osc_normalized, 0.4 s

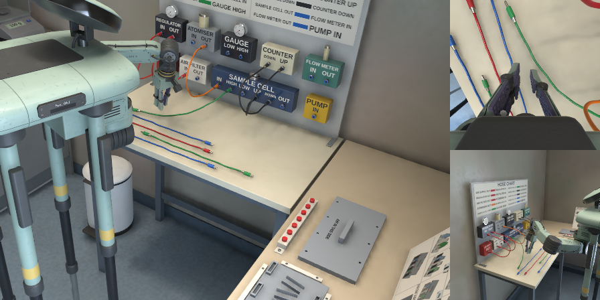R 587 204 92, 7 26 -96, 100 1 8, 20. Base. Camera -470 -1130 984, 62 57 -54, 71 -70 8

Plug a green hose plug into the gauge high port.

[-0.113, 0.458, -0.067, -0.013, -0.030, 0.444, 0.67, 0.000, 0.000, 0.000]
